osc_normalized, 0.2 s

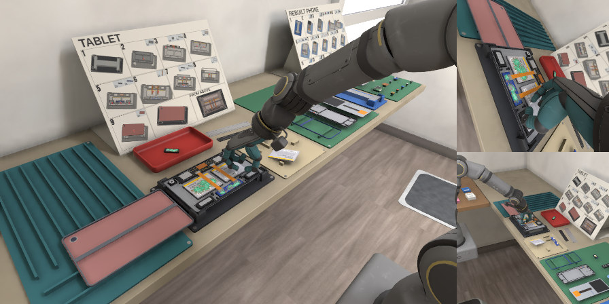R 473 -42 890, -10 -5 -99, 90 42 -11, 5, tips 15 26 90, 15 52 92, 6 37 63. Base. Camera 127 355 1303, 58 -58 -57, -69 -72 4

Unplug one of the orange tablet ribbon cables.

[0.104, 0.107, 0.001, 0.013, -0.027, 0.359, 0.86, 0.000, 0.000, 0.000, 0.000, 0.000, 0.000, 0.000, 0.000, 0.000, 0.000, 0.000, 0.000]
